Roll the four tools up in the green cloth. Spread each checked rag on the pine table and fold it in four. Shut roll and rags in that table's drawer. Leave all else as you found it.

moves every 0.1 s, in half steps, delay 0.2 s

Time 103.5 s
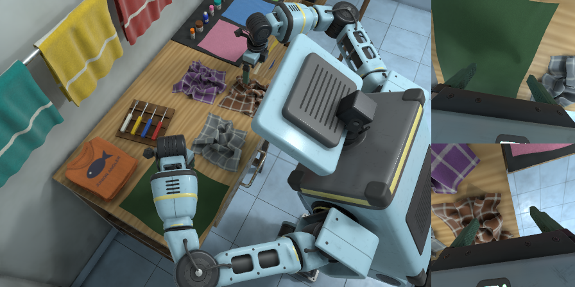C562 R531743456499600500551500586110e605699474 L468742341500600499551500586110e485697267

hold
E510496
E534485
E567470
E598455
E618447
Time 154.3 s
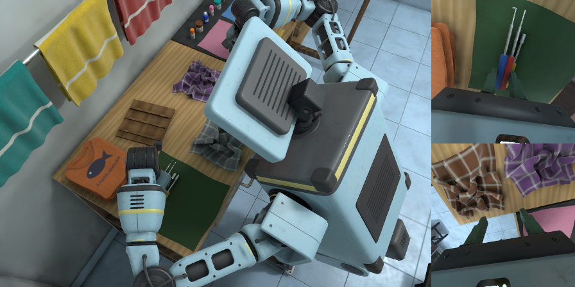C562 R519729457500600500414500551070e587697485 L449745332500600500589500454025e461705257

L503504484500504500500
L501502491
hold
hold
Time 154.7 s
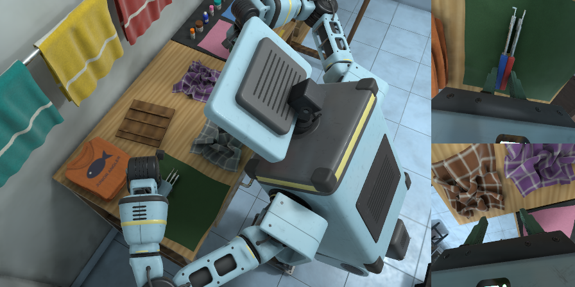C562 R519729457500600500414500551070e587697485 L450746328500600500588500452025e463705253

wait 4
L500500500500502500500
hold
hold
hold
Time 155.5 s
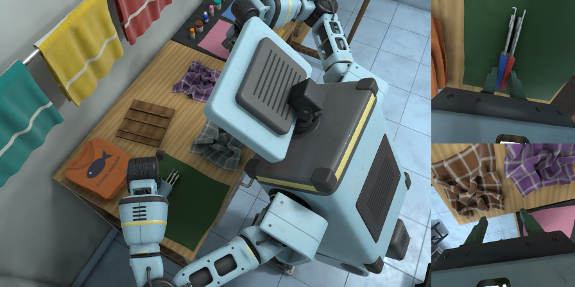C562 R519729457500600500414500551070e587697485 L450746328500600500588500452025e463706253

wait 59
L500504500
L500508500
L501514497
L501516497
L499514498
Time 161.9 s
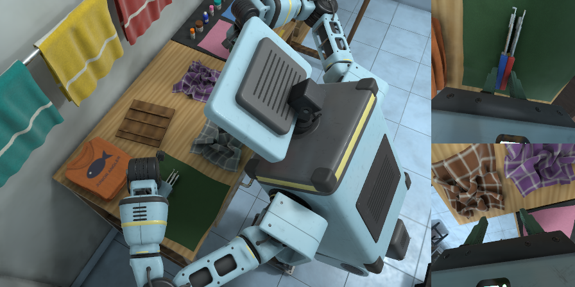C562 R519729457500600500414500551070e587697485 L450749327500600500588500452025e464706253

L500510500
L500506500
hold
hold
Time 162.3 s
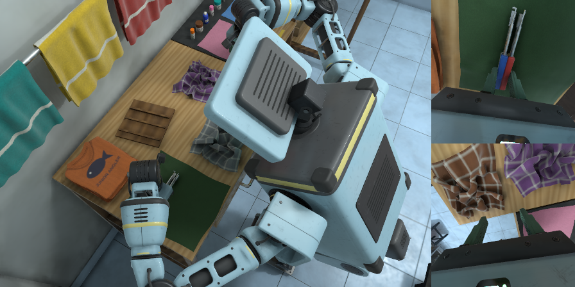C562 R519729457500600500414500551070e587697485 L450750327500600500588500452025e464707252

hold
hold
hold
L500500500500500500513
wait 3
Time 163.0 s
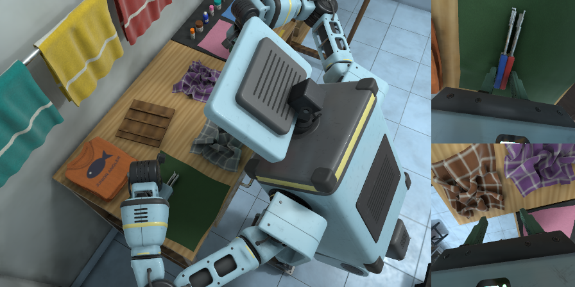C562 R519729457500600500414500551070e587697485 L450750327500600500588500452038e464707252

L500496500
L502488499
L502476499500500500504e500482504
L500464500e498480507
L500460500
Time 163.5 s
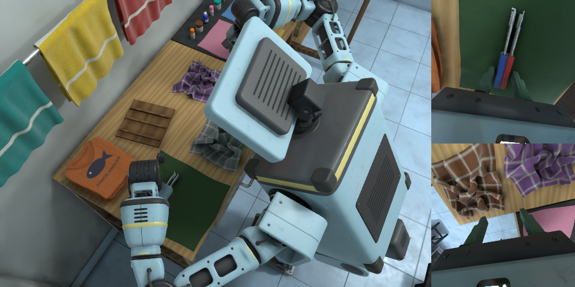C562 R519729457500600500414500551070e587697485 L450748327500600500588500452042e464705252

L500466500
L499476498
L499488498
L500498500498500501503
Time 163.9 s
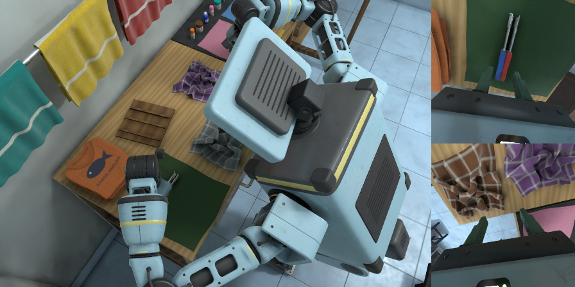C562 R519729457500600500414500551070e587697485 L450740327500600500588500452042e464703253

hold
L500500500
hold
hold
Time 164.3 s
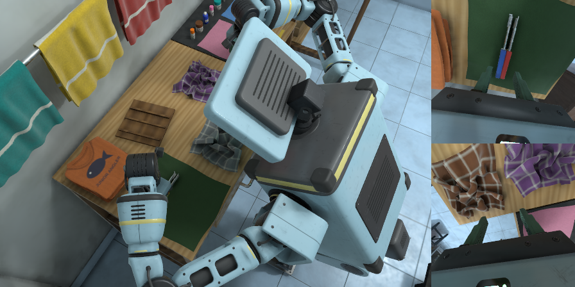C562 R519729457500600500414500551070e587697485 L450740327500600500587500452045e463703254

hold
E510497
E533491
E565482
E597472
E624465
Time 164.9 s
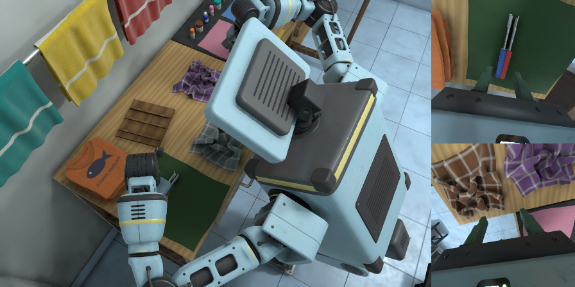C562 R519729457500600500414500551070e587697485 L450740327500600500587500452045e463703254

E642460
E648458
E643459
E626463
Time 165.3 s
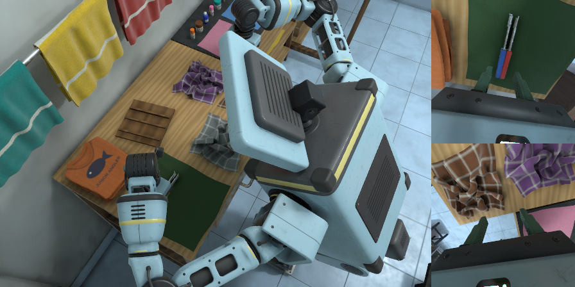C562 R519729457500600500414500551070e587697485 L450740327500600500588500452045e463703254

E600471
E565481
hold
hold
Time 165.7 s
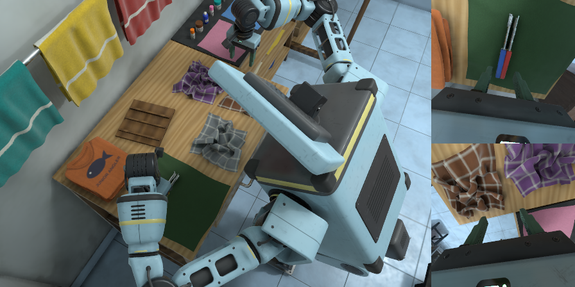C562 R519729457500600500414500551070e587697485 L450740327500600500588500452045e463703254

hold
hold
hold
hold
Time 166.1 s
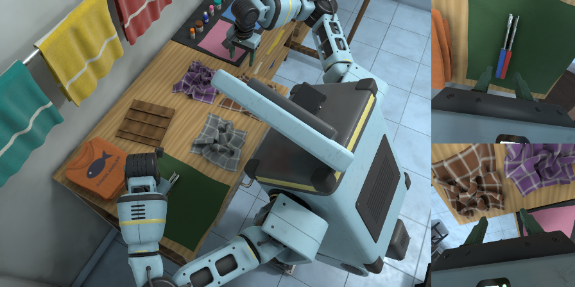C562 R519729457500600500414500551070e587697485 L450740327500600500588500452045e463703254

hold
E492502
E472506
E443512
E411519
E382525
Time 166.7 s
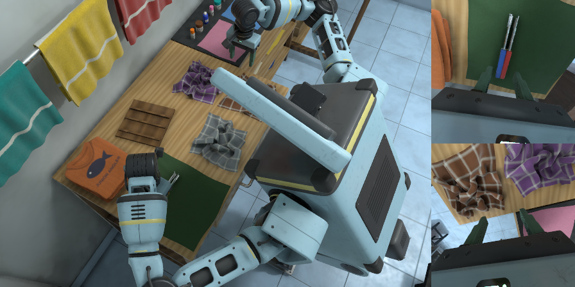C562 R519729457500600500414500551070e587697485 L450740327500600500588500452045e463703254

E361530
E348532
E346533
E353531
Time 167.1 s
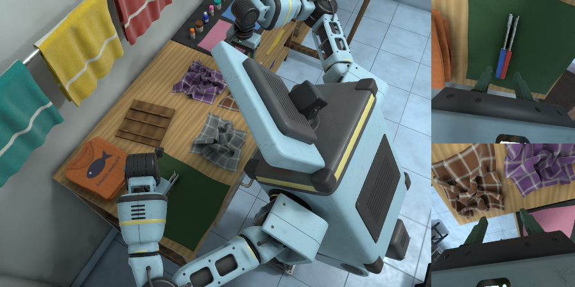C562 R519729457500600500414500551070e587697485 L450740327500600500587500452045e463703254

E370528
E395522
E428515
hold
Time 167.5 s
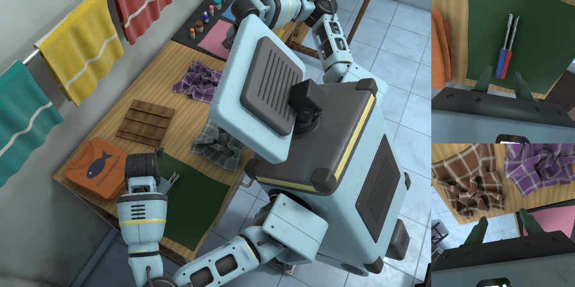C562 R519729457500600500414500551070e587697485 L450740327500600500587500452045e463703254

hold
hold
hold
hold
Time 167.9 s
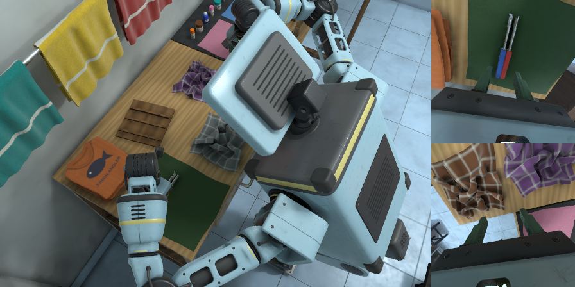C562 R519729457500600500414500551070e587697485 L450740327500600500588500452045e463703254

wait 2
L500500504 B499500500
L500500512 B498503502
L501500521500502500500 B497506504
L500500523 B496508505
L500500523502502499500 B496508504
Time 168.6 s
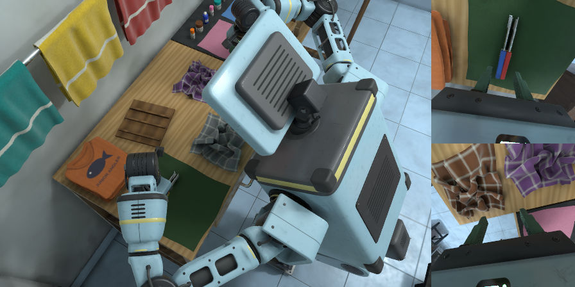C562 R519729456500600499414500551070e586697483 L450740328500600499588500452045e463703254

L501500518 B498506503
hold
L500500504 B500500501
L501500506 B499500501
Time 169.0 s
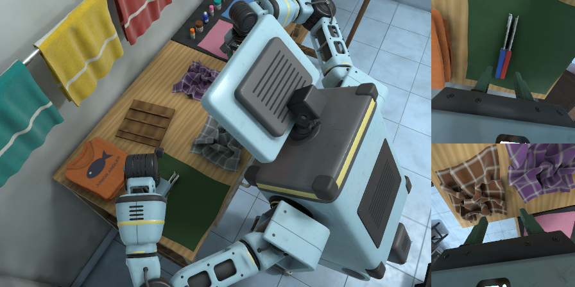C562 R517729451500600500413500550070e584697480 L450740327500600500588500452045e462702253

L502500508 B499502501
L500500509500502500500 B498503501
L498500513 B498504502
L502500515 B498505503
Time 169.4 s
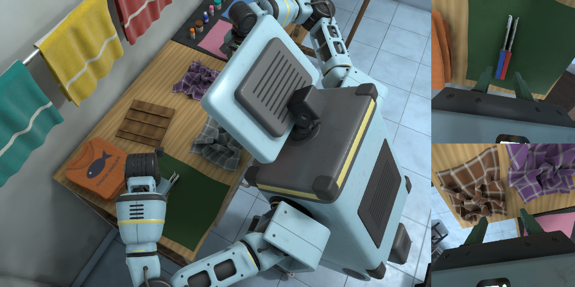C562 R517729450500600500413500550070e584697480 L450740327500600500587500451045e461702253

L501500518 B498506503
L499500519500502500500 B497506504
L501500522 B497506504
L502500524500502500500 B496507504
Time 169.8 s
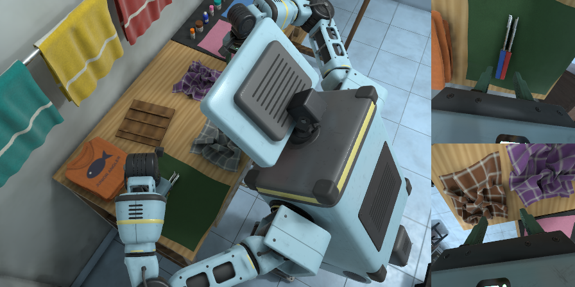C562 R515729447500600500413500549070e582697477 L450740327500600500587500451045e460702253

L501500527500502500500 B496508504
L501500527500502500500e492490523 B496508505
L501500527500502500500 B496508506
L503500530 B496509506
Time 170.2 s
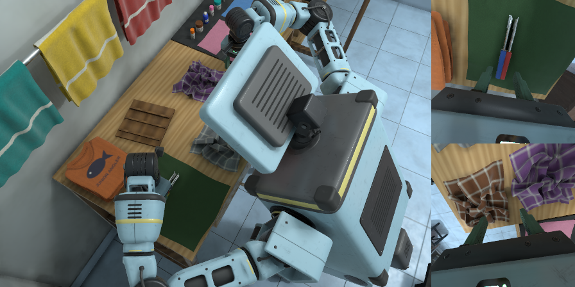C562 R514729442500600500412500548070e580697473 L450740327500600500587500451045e459701253

L501500531500502500500 B496509505
L501500531 B495510505
L501500533500504500500 B495510506
L501498533 B495510506
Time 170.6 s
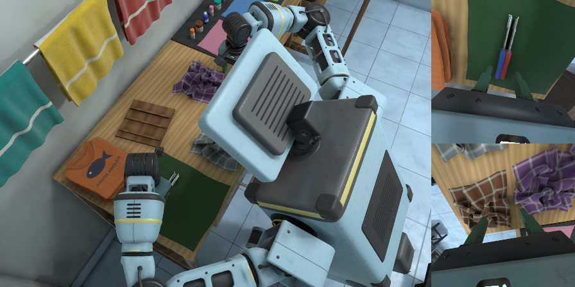C562 R511729437500600500411500546070e578697469 L450740327500600499588499452045e458700253

L500500531 B496509506
L503500532501502502500 B496509505
L503500532 B495509505
L502500530500502500500 B495509505
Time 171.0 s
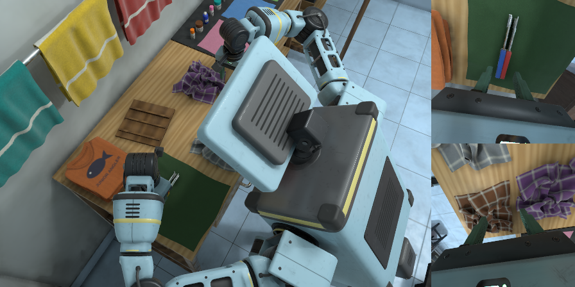C562 R509729431500600500410500544070e575697464 L450740327500600500587500451045e457700252

L501500529 B496509506
L501500529500504500500 B496509506
L500502527e498490523 B496508505
L502500523e499490521 B496507504
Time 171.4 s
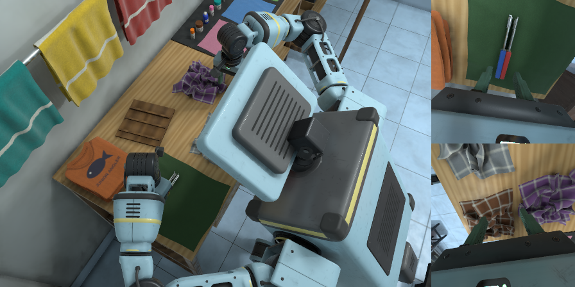C562 R508729426500600500410500543070e572697459 L450740327500600499588500452045e457699252

L502498523 B497507504
L501502522500502500500 B497506504
L499500518 B497506503
L501500517 B498505503
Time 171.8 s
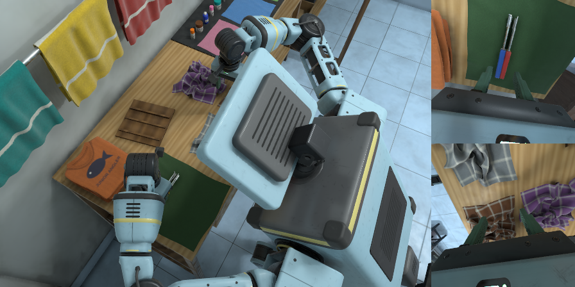C562 R506729421500600500409500542070e571697456 L450740327500600499588500452045e457698252

L502500514 B498504502
L499500512502502499500 B498503502
L500500509 B499503502
L501500506500500500500
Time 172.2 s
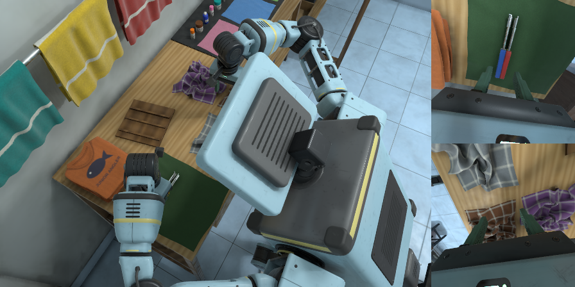C562 R505729418500600500409500541070e570697453 L450740327500600500587500452045e458698252

hold
hold
hold
hold
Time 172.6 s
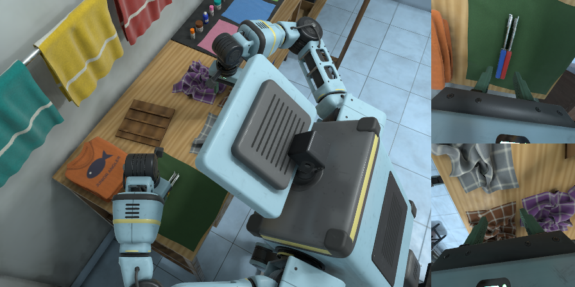C562 R505729417500600500409500541070e569697453 L450740327500600500587500451045e457698252

hold
hold
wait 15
R492500492500502500496 L498500501500500500497
R484500483500502500492 L496498500
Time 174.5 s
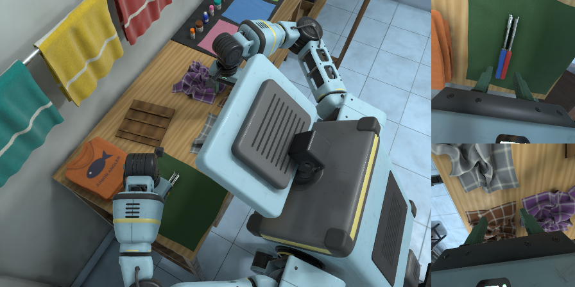C562 R505729417500600500409500541070e569697453 L450740327500600500587500451045e458698252

R472502471500502500500 L491498500
R461502461500504500496 L488498499
R447502449 L487498499
R442502443500502500496 L482498499500500500497
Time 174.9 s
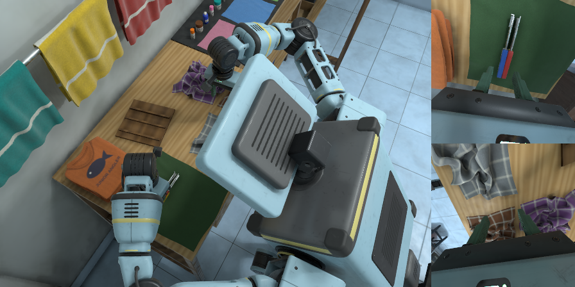C562 R499729411500600500410500543058e562696450 L448740327500600500587500451042e458698252

R437504438500504500500e429484459 L480498500
R435504437501504502496 L480498500
R436502439501502502500 L480498500
R439504442500502500495 L480498500500500500497
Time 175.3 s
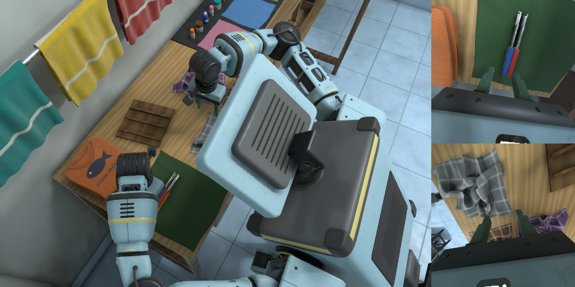C562 R485730398500600500411500545050e546693442 L444739327500600500587500451039e457698253

R437508443 L477500502
R435512443501502502495 L472502501
R432516441e444498437 L470504502
R429518440498502501495e443498431 L469504503500502500496
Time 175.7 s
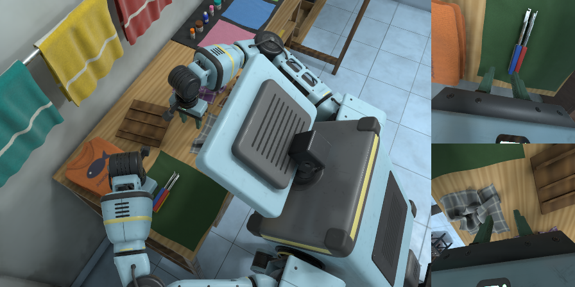C562 R469732384500600500412500547040e532693429 L438739327500600500587500451036e457698254

R429522440 L467506504
R434524444501500502495 L469508503
R444524453 L473508503
R455524463 L479508503
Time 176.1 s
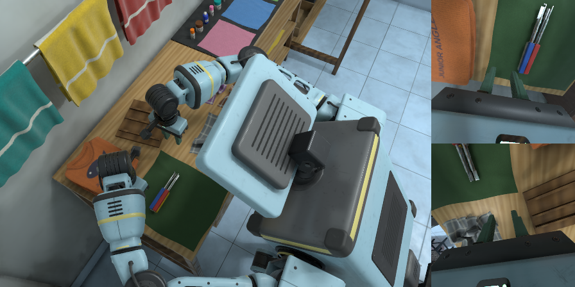C562 R456736372501600500412501547030e520694413 L432741328501600500587499451032e457699257

R466524473 L487510501
R476526480 L492514501501500502497
R481526482500502500500 L494520501501500502497
R485524485 L495522502500500500500
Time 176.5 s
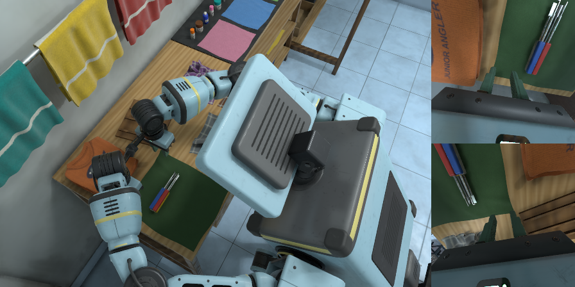C562 R448742365500600500412500547030e514698403 L428743328500600500587500451029e457701258

R488520488 L496516502
R491514495 L498510501
R497506497 L500506500
hold
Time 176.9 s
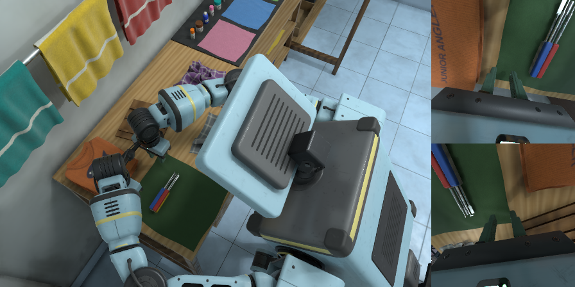C562 R445746363500600500412500548030e513700399 L428747329500600500587500451029e457702258

hold
L500500500
R500502500
R500506500 L500504500
R502510499 L500510500e501496497
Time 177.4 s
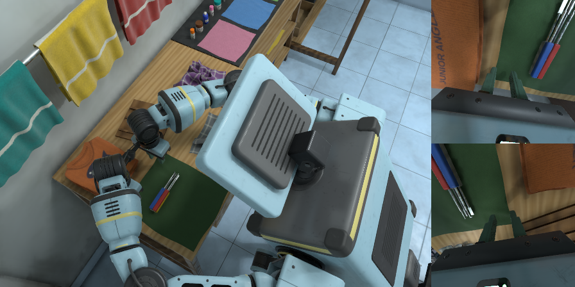C562 R445746363500600500412500548030e512700399 L428747329500600500587500451029e457703258

R502516499 L502518499
R504520498 L502520499
R504524498 L501524497
R504524498e501508506 L502522499
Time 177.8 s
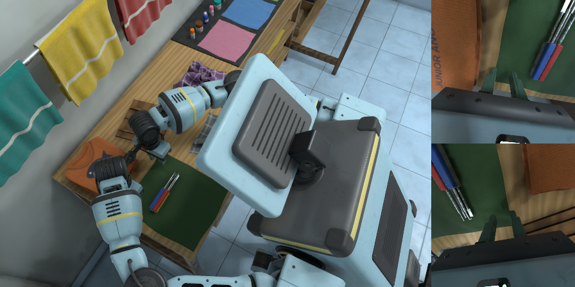C562 R446750363500600500412500548030e513702400 L428751328500600500587500451029e457703258

R504520498e500506504 L502518499
R501512497e504502505 L502512499
hold
hold
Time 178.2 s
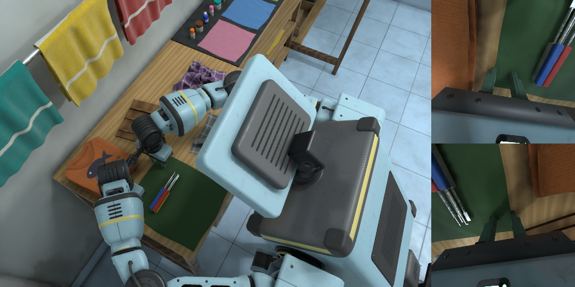C562 R446753363500600500412500548030e513703401 L428754328500600500587500451029e456705257

hold
R504506498499500498495 L502502499500500500496
R505506496499500498490 L503502497500500500490
R505506496 L503502497
R505506496500498500495 L504502498500500500496
